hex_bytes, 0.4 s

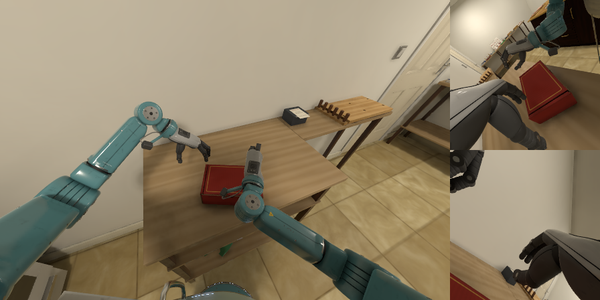R 113 418 402, 26 58 78, 12 -82 56, 24, tips 15 27 124, 21 65 125, 4 67 125. L -122 424 394, 0 100 0, -99 0 -12, 84, tips 15 3 125, 21 -96 126, 4 -96 125. Base. Camera 582, 0 69 72, 100 0 0

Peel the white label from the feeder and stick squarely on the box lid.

7C48838C970D78C901B4C7FF7DD8057FF82C80E800817809800800800800800800217800800800800800800800800800800800800
